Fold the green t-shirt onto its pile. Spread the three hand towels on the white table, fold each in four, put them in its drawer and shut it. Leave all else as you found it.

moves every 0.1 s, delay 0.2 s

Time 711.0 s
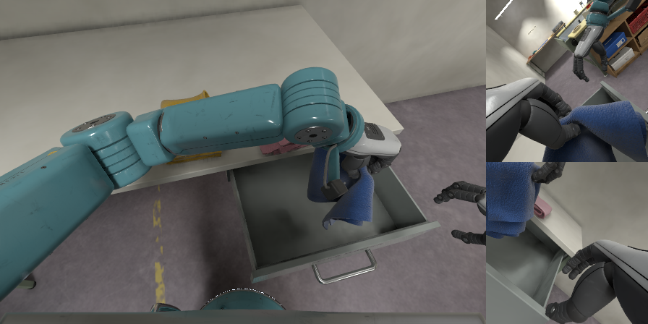C557 R604610287493595530477469592054t515512624i521581626m504581625e630508221 L553590301517598504404517477006t517462623i521442624m504442624e452567296 E500557

L495504499e493496502
L489509498e486495504
L484513497e481500503
L482516497499500500500
L481517496
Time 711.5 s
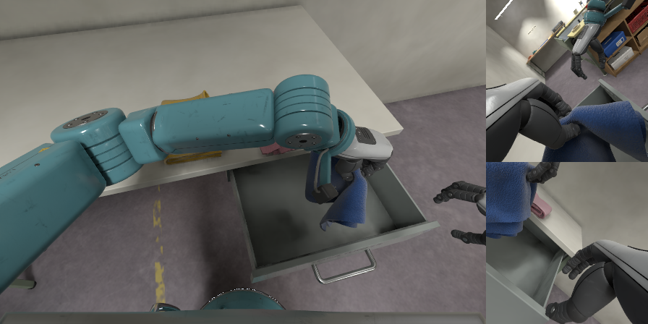C557 R604610287493595530477469592054t515512624i521581626m504581625e630509221 L551592301517598505404518477006t517462623i521442624m504442624e449566297 E500557

L481518496
L483518497
L487519499
L493519500
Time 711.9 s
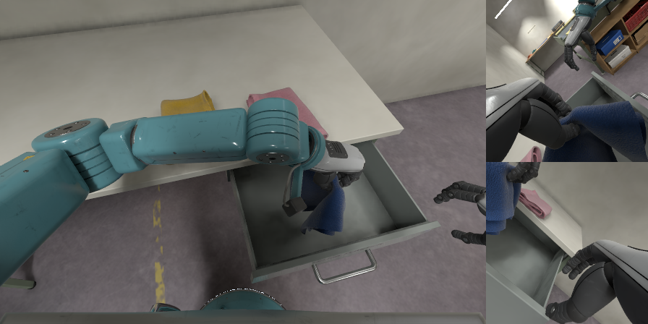C557 R604610287493595530477469592054t515512624i521581626m504581625e630508221 L542600299517598504404518476006t517462623i521442624m504442624e440569296 E500557

L497520501
L501521503
L504523505500500499500
L506523505501500498500
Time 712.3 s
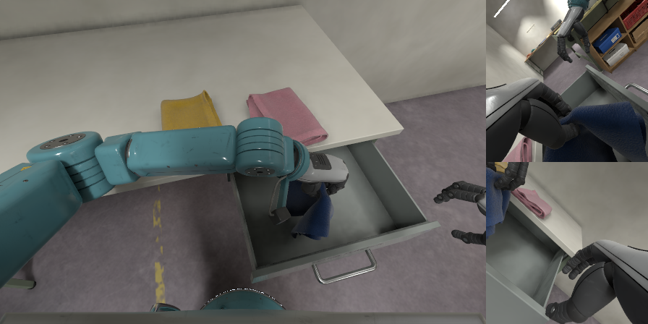C557 R604610287493595530477469592054t515512624i521581626m504581625e630508221 L540608299517598504404517477006t517462623i521442624m504442624e436574293 E500557

L506522505
L505518505500500499500
L504514504500500499500
L502508502
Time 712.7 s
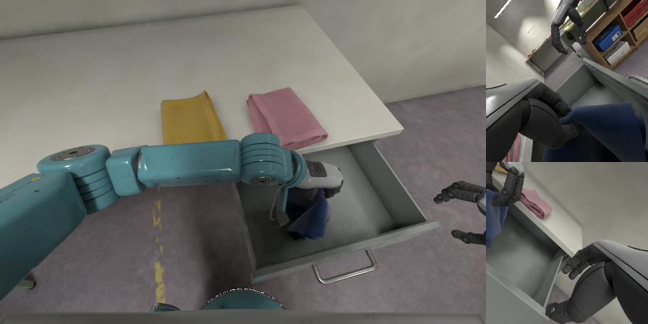C557 R604610287493595530477469592054t515512624i521581626m504581625e630508221 L542618301519598504405519477006t517462623i521442624m504442624e437578290 E500557

hold
hold
hold
hold
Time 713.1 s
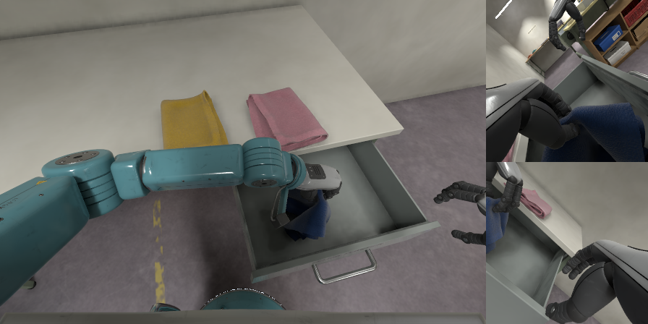C557 R604610287493595530477469592054t515512624i521581626m504581625e630508221 L543620302519598504405520477006t517462623i521442624m504442624e438580289 E500557

hold
L500499500
hold
L500499501
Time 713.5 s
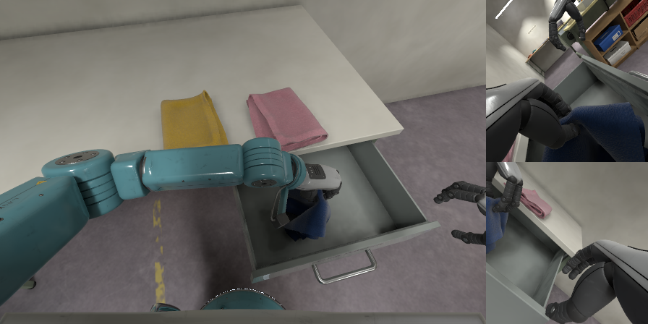C557 R604610287493595530477469592054t515512624i521581626m504581625e630508221 L543620302519598505405520477006t517462623i521442624m504442624e438580289 E500557

hold
hold
hold
L504503501500500499500
L508507503500500498500
